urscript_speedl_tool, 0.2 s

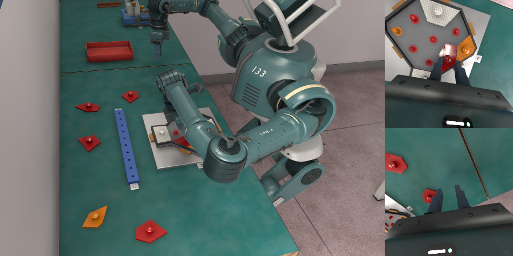R -86 654 1221, 0 100 0, 6 0 100, 30. L 37 696 801, 28 96 9, 32 0 -95, 28. Base. Camera 762, 5 64 76, 100 -8 0

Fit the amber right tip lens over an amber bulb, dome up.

speedl(in_tool([0.000, 0.000, 0.000, 0.00, 0.00, 0.00]), a=5) # right
rq_move(185) # right
speedl(in_tool([-0.153, 0.114, -0.105, 0.03, -0.26, -0.18]), a=5) # left
rq_move(189) # left
set_base([0.000, 0.000, 0.00])
